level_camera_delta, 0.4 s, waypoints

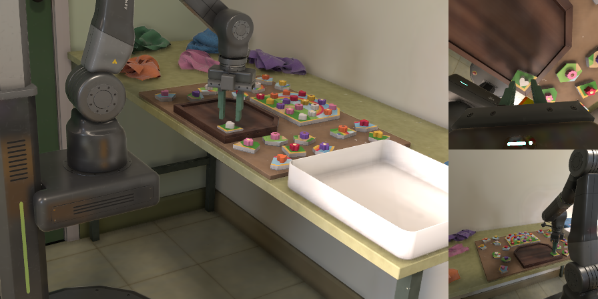R 39 561 1594, 0 100 0, 96 0 -27, 32. Base. Camera 632, 2 38 92, 100 -4 0

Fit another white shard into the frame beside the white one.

R482486614501548501500 B500500500
